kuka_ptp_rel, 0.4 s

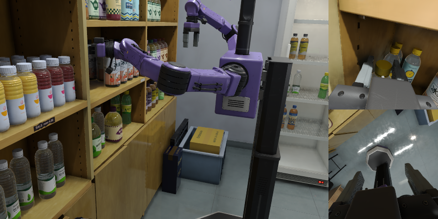R joints 162 62 61 111 73 147 -170, 348 -274 1261, 0 0 -100, -34 -94 0, 94. L joints 104 62 88 106 -9 79 -122, 678 351 1267, 93 37 0, 37 -93 0, 43. Torso joints 763. Base. Camera 7 1291 1383, 28 -91 -31, -95 -31 4

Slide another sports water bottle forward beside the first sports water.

R: PTP_REL {A1 -0.05, A2 -0.04, A3 0.00, A4 -0.04, A5 0.02, A6 -0.04, A7 0.01}
L: PTP_REL {A1 0.28, A2 0.43, A3 -0.15, A4 1.28, A5 -0.27, A6 1.04, A7 -0.24}
